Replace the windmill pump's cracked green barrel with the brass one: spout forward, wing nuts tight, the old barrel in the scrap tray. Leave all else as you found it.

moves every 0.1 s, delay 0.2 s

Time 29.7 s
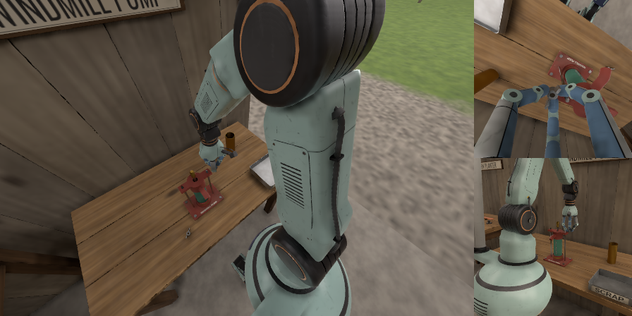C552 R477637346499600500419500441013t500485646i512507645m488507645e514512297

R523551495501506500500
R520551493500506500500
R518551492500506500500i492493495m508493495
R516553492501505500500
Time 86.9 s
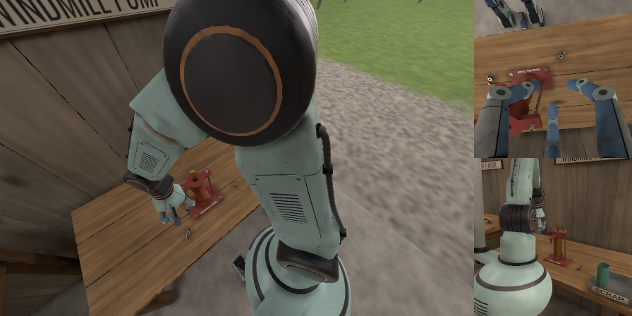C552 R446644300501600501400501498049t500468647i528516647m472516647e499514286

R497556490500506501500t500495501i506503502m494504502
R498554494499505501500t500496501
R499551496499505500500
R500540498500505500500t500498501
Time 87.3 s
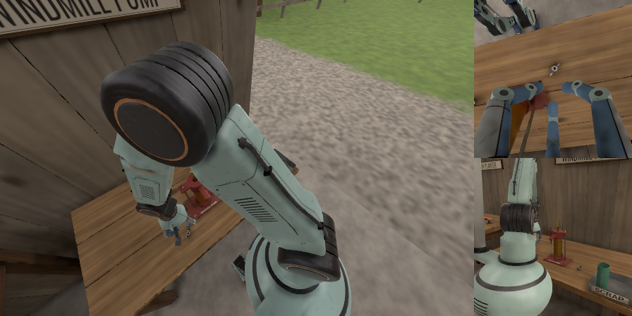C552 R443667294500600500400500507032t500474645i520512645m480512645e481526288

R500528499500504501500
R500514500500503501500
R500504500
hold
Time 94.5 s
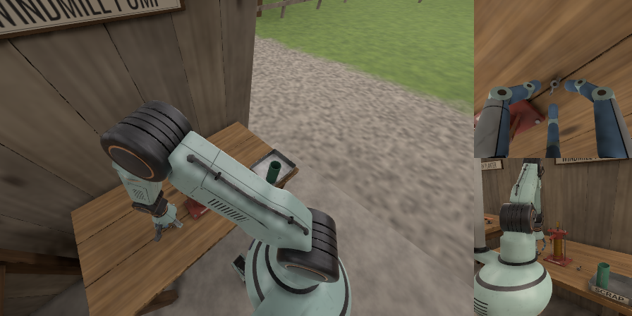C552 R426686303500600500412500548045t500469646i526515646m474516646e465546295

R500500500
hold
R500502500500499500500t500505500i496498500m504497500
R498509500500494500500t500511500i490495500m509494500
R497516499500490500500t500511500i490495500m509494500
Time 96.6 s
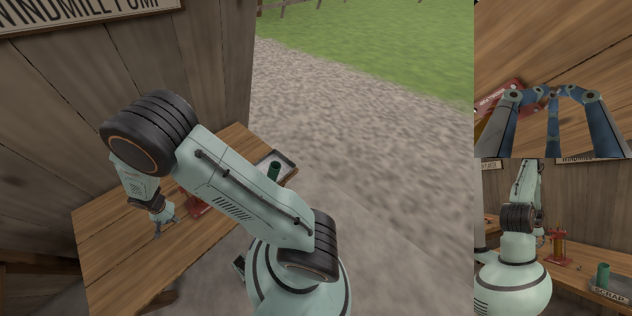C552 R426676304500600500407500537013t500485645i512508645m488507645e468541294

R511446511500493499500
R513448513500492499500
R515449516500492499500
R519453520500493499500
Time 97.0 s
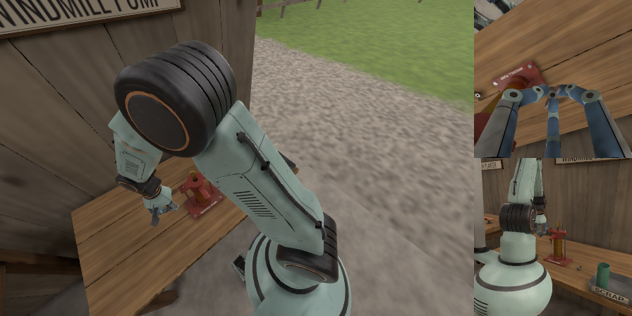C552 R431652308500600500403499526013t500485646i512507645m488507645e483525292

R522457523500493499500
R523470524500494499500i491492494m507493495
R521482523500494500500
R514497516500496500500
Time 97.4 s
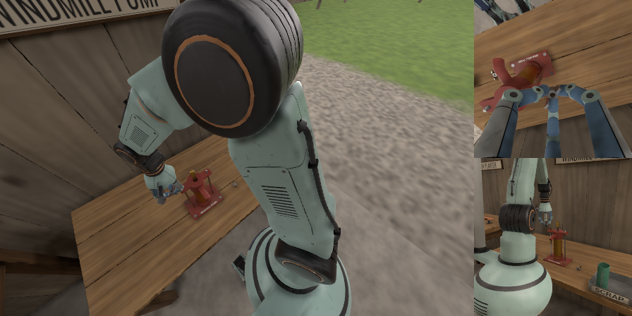C552 R439633317500600500401500515013t500485646i512507645m488507645e499516290

R507507508500497499500
hold
R500503500
Rt500511495i492491495m507494496
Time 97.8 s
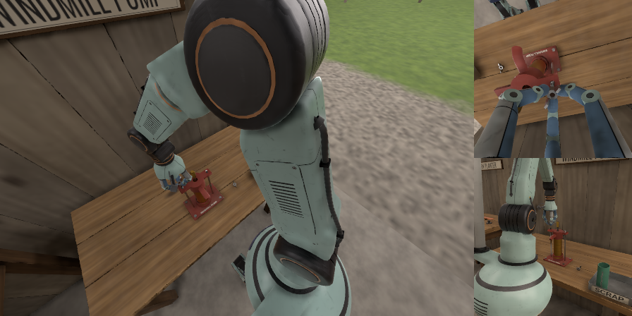C552 R445632323500600500400500509013t500484646i512507645m488507645e504514291

hold
hold
R500502501
R500505501
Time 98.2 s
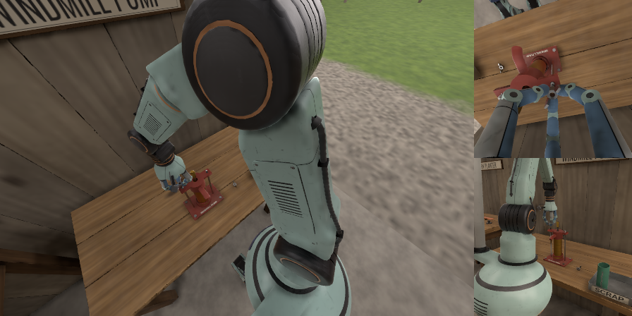C552 R445632323500600500400500509013t500484646i512507645m488507645e503514291

R500506501
R500506500
R500506500
R500506500
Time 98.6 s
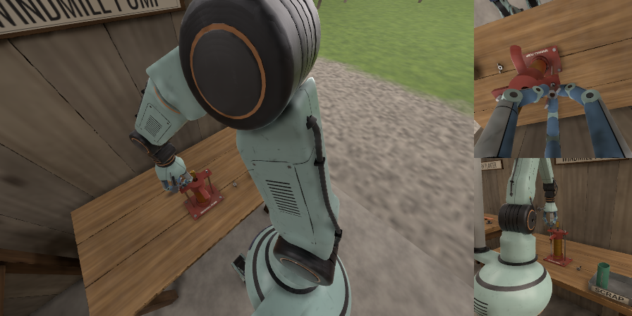C552 R445634323500600500400500509013t500484646i512507645m488507645e502515292

R500505500
R500504500i492491494m506494496
R500504500
R500505500
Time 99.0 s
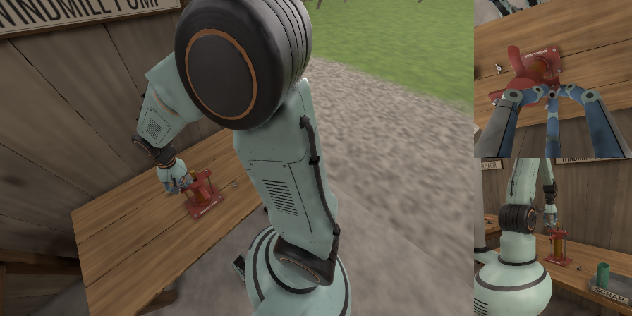C552 R445636323500600500400500509013t500484646i512507645m488507645e501515292

R500504500
R500504500
R501503500
R501504500t500510495i493491495m505493497
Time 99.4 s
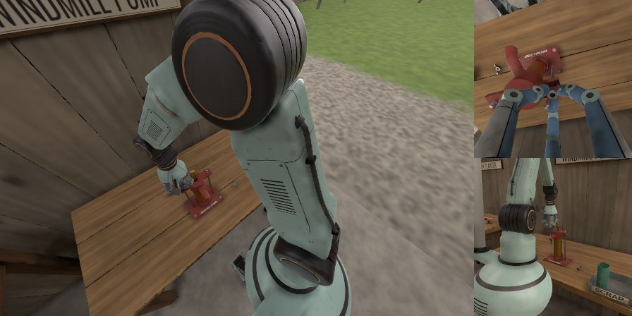C552 R445638323500600500400500509013t500485646i512507645m488507645e500516293

hold
R500500500
hold
hold
hold
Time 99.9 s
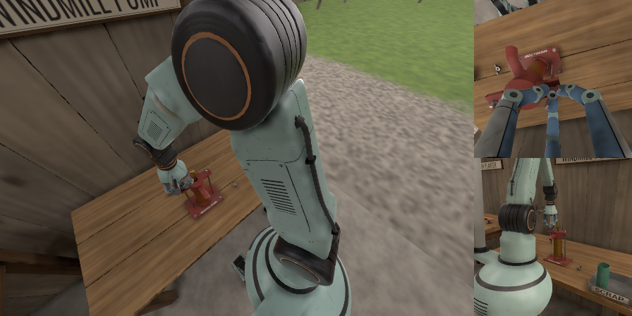C552 R445638323500600500400500509014t500484646i513508645m488507645e500516293

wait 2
Ri493492495m505494497
Rt500505498i497496498m502497499
Rt500499500i501500500m499500500
Rt500497500i502501500m498501500
R500498500t500496500i504502500m496502500
R501488500t500488500i511506500m488506500
R502475500t500487501i514508501m486508501
R508464501500498500500i510506501m489506501
R516460503500496500500m495503501
R528465507500494500500
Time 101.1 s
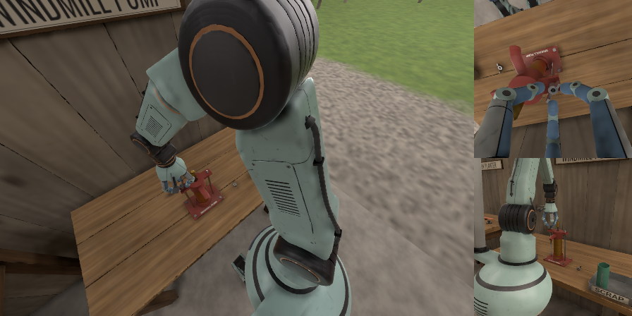C552 R445633323500600500400500509035t500473646i521513645m479512645e503514291

R538476512500494500500
R544494517500494500500
R545511520500493499500
R542524522500493499500
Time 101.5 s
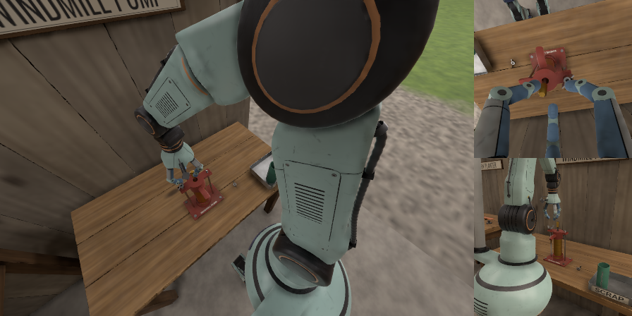C552 R456618326499600500400499502045t500469647i526516646m473515646e517508285

R537533522500493499500
R533540521501492499500
R529544521501492499500
R525546520501493499500
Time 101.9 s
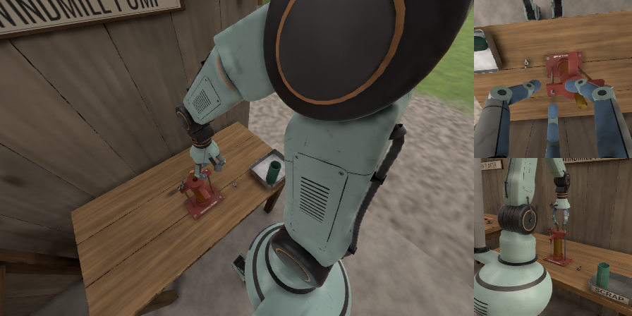C552 R474627335499600499400499492045t500469647i526516646m473515646e520508287

R522548519501493500500
R519548518501492500500
R518550518501492500500
R516550517501493500500
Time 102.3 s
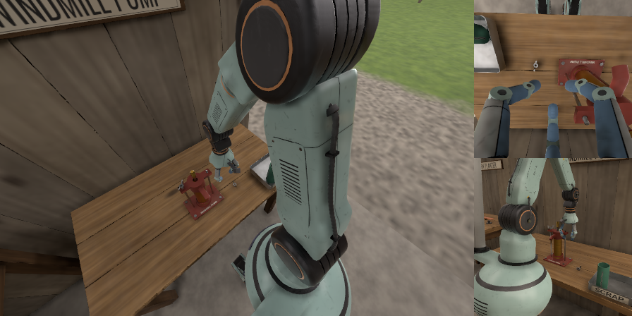C552 R485647343500600500402500480045t500469647i526516646m473515646e514514301

R514551516500494499500
R512551514500494499500
R509549512501493500500
R506539509501494500500
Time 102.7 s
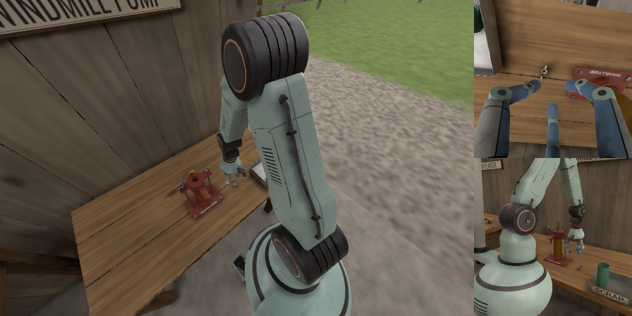C552 R492668351500600499405500470045t500469647i526516646m473515646e507526319

R504528505501495500500
R502514502
R501505500
R500500500500499500500
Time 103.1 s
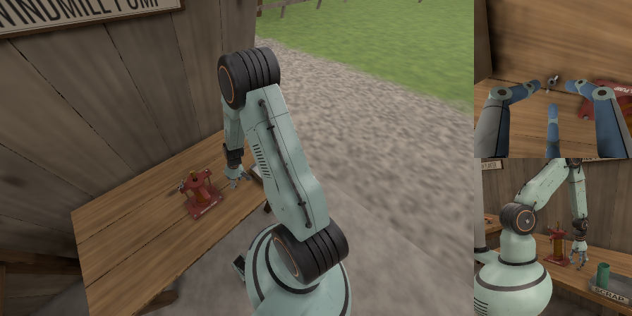C552 R495685355500600500408500461045t500469647i526516646m473515646e504539332

hold
hold
R500508500500501500500t500506500i496497500m505497500
R501517500t500512500i491494500m510494500
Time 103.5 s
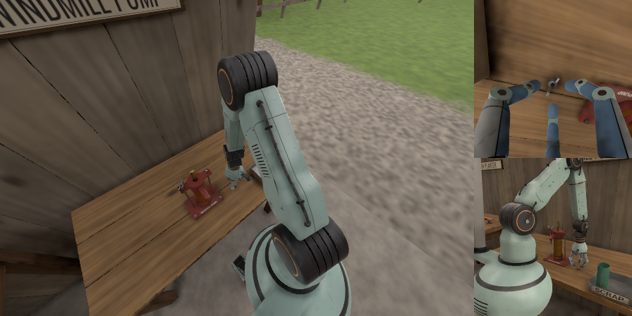C552 R496687355500600500409500460045t500469647i526516646m473515646e504540333

R501520500t500512500i491494500m510494500
R500517500t500512500i490494500m510494500
R500510500t500505500i490495500m509495500
Rt500505500i496498500m505497500
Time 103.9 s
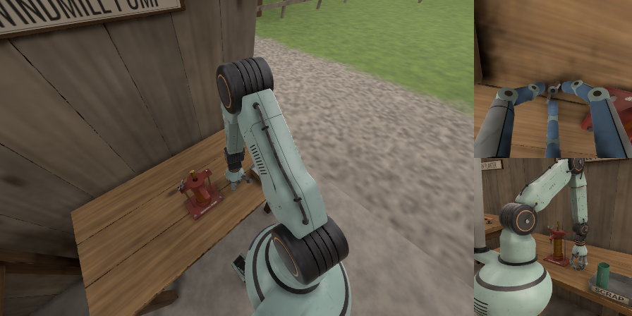C552 R496692355500600500408500460028t500479647i520511646m481511647e502545336

Rt500500499i496497500m500499500
Rt500504498i497498498m503498498
Rt500508496i492494495m508495495
Rt500512495i488492493m513492493
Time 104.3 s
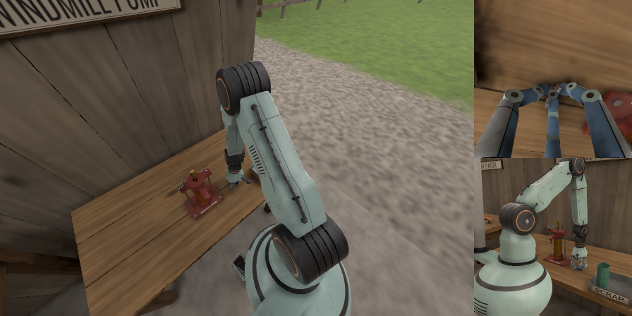C552 R496694355500600500408500460016t500484647i514509647m487508647e502547337

Ri488492493
hold
R499500500m510494494
R499491500
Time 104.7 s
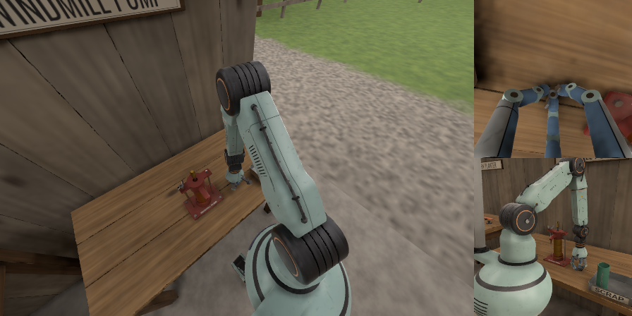C552 R496694355500600500408500460012t500485646i513508646m489507645e502547337

R498479499
R496465498t500508497i493493496m506496497
R493456497
R491452495t500508496i492493495
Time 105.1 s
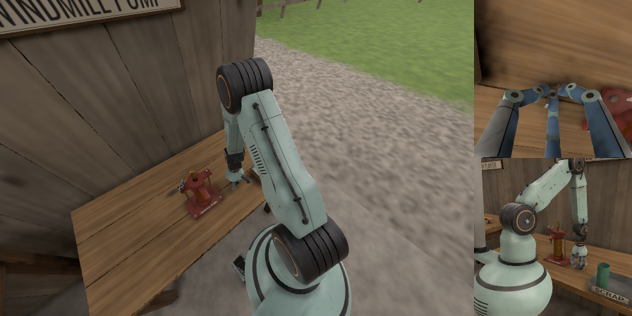C552 R496690355500600500408500460012t500485646i513508646m489507645e503543335

R489451495t500510495i491492494m508495495
R487452494t500511494i489491493m509494494
R485453493m510493494
R483453492500499500500i489490493
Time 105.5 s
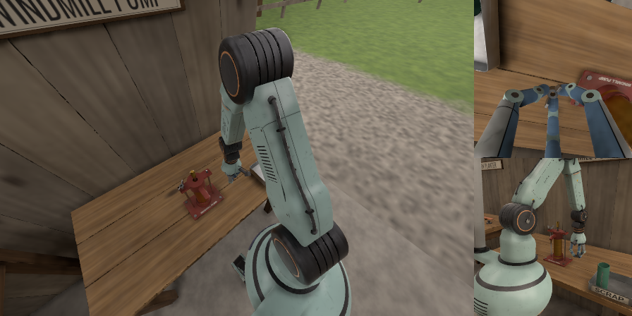C552 R492670353500600500408500461013t500485646i513508646m489507646e507528321

R482454492m509493495
R480456491t500511495
R478458490
R474460488
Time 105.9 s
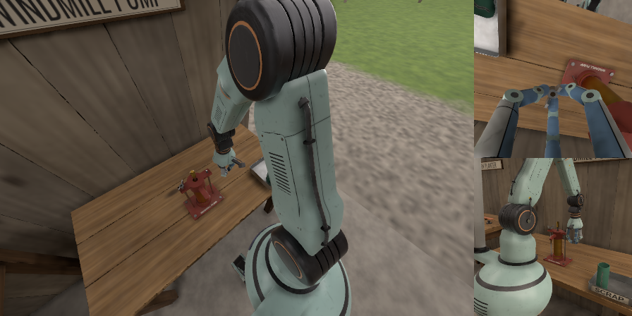C552 R485649350500600501408501460012t500485646i513508646m489506645e511517306

R472465487
R472477487
R476490489499499501500
R485502494t500510495i491491494m507495496
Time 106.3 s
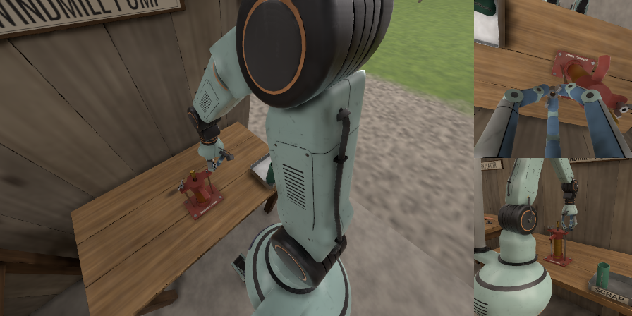C552 R474632345500600501408501460012t500485646i513507646m489506645e515511294

R494508498t500509496i493492496m504496498
R499508499500500500500
hold
R500500500
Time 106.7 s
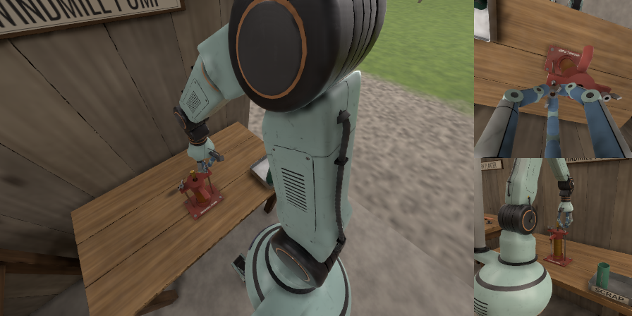C552 R467631341500600500409500459012t500485646i513507646m489506646e513512294

hold
hold
R499502501
R499504501
R499505501
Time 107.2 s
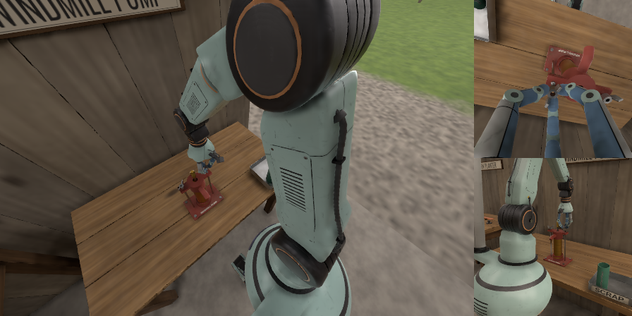C552 R467632341500600500409500459013t500485646i513507646m489507646e512512294

R500505500
R500506500
R500506500
R500505500
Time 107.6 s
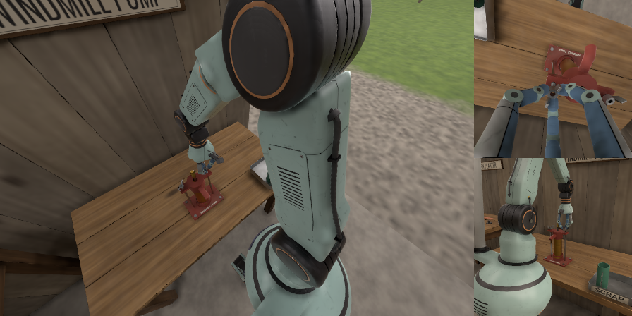C552 R467634342500600500409500459013t500485646i513507646m489507646e511513295

R500504500
R500505500
R500505500
R500504500i493491495m503496498
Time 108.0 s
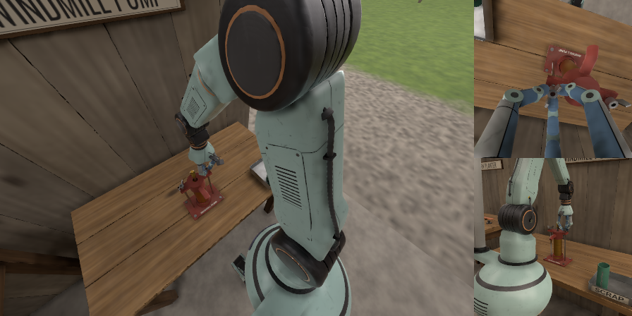C552 R467636342500600500409500459013t500485646i513507646m489507646e510513296

R500504500
R500503500
R501503500t501511495i492490494m505495497
Rt501512494i491489493m506495496
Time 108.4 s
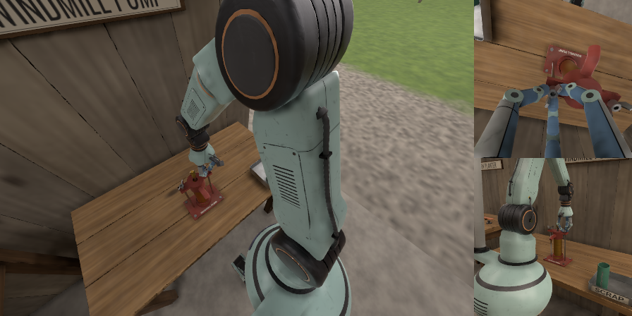C552 R467638342500600500409500459013t500485646i513507646m489507646e509514297

Ri490488493m507494496
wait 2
R500501500t500506497i495494497m503497498
R500500500t500500501i499500500m501500500
Rt500498500i502501500m498501500
R501498500t500496500i504502500m496502500
R501488500t500490499i510505500m489506500
R500477500t500477500i522512500m476513500
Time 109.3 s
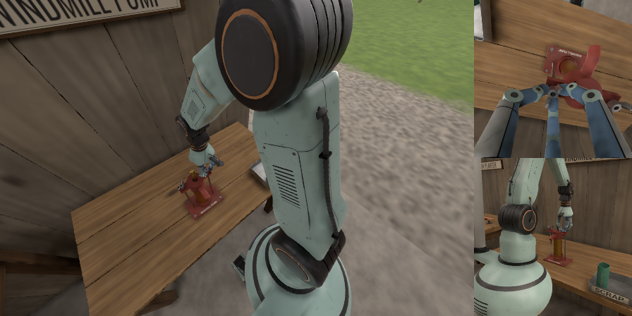C552 R467638342500600500409500459016t500483647i514509646m488508646e509514297

R499473499500499500500t500469500i531517499m471517500
R498475499500498500500t500469500i528516500m471517500
R496477498500497500500m481511500
R493480497500496500500t500490500i508505500
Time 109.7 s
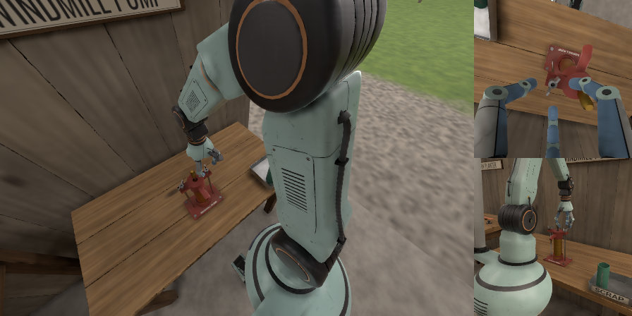C552 R466628341500600501409500458069t500457647i538522646m464521646e513511294

R491483496500496500500
R489486495499496500500
R488488495499496500500
R488492494500496500500
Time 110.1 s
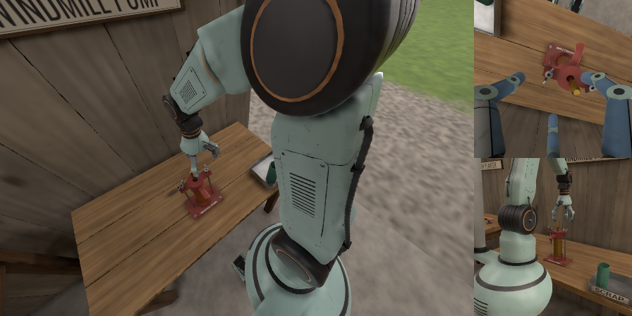C552 R463620340500600501412500453099t500442647i550529646m450529646e516510290

R487496494500495500500
R487499494500495500500
R487503494500496500500
R488506494500496500500
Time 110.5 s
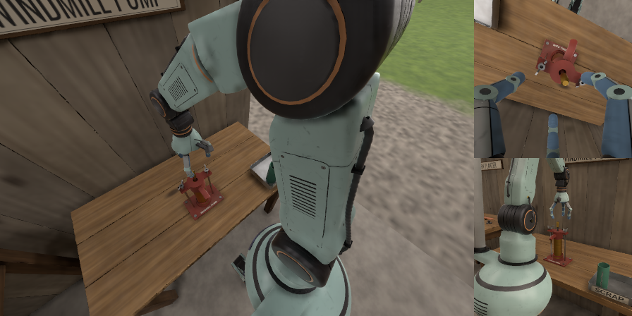C552 R458617338500600500415500447099t500442647i550529646m450529646e515510289

R489510495500496500500
R490512496500496500500
R492516496500496500500
R494519496500496500500
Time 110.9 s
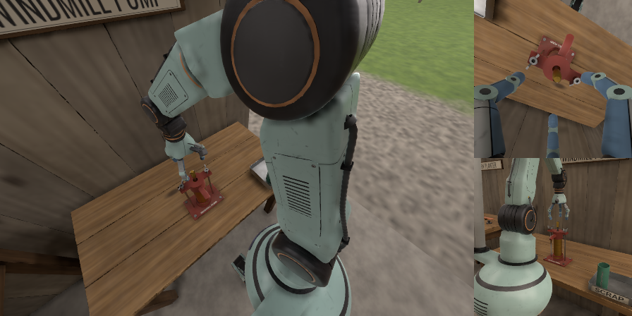C552 R453620335500600500418500442099t500442647i550529646m450529646e512511290

R496519498500496501500
R497519499500497501500
R499520500
R500521500500499500500
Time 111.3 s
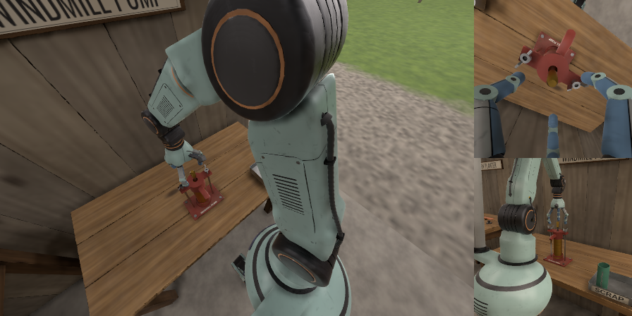C552 R451628334500600500422500437099t500442647i550529646m450529646e507513293

R500514500
hold
hold
hold
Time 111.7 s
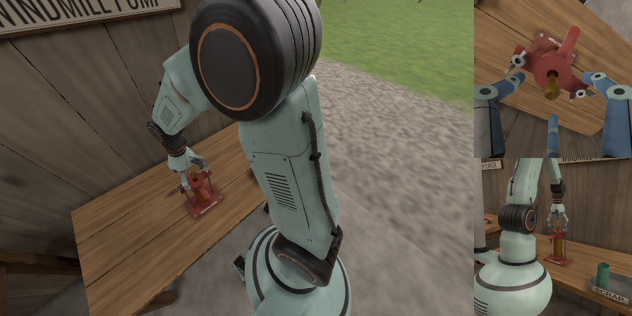C552 R450635334500600500423500436099t500442647i550529646m450529646e504515295

R503500505
R507500510
R513500511
R519500507
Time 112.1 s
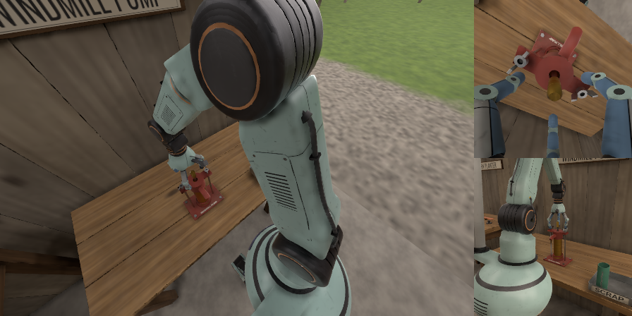C552 R451635335500600500423500436099t500442647i550529646m450529646e504515296

R524500496
R523500483t500496499
R510500474
R493500472
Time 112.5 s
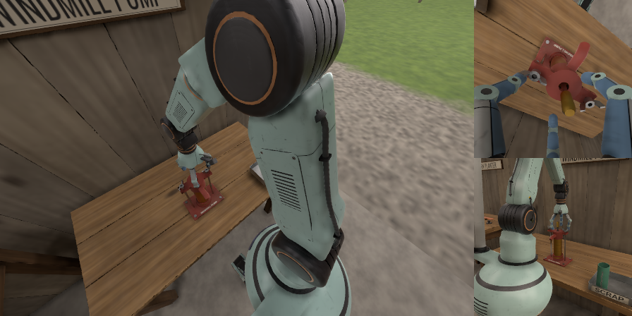C552 R459635336499600500423500436098t500444647i550529646m450529646e508514295

R478500482499501499500
R470500497t500502501
R476501515t500504501
R487501527t500505501
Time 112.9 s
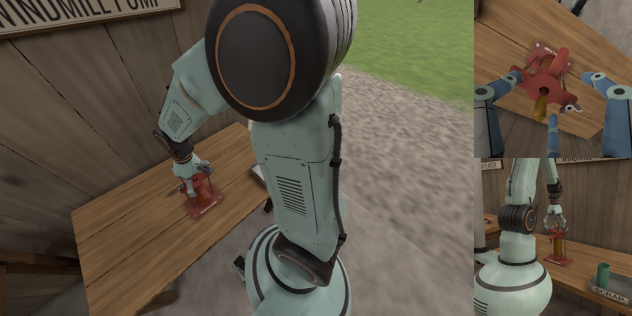C552 R455635327500600500422500437103t500437646i550529646m450529646e508512292

R505500528t500504500
R521500521t500501500
R528500504
R527500487t500496500
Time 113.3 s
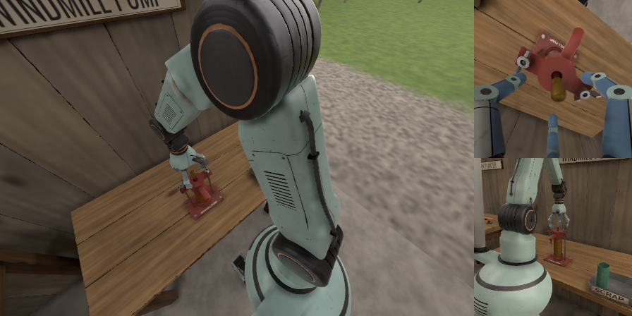C552 R453635337500600499422500437097t500445647i550529646m450529646e504516296

R514500475t500496500
R498501470t500496500
R481501479
R471500493
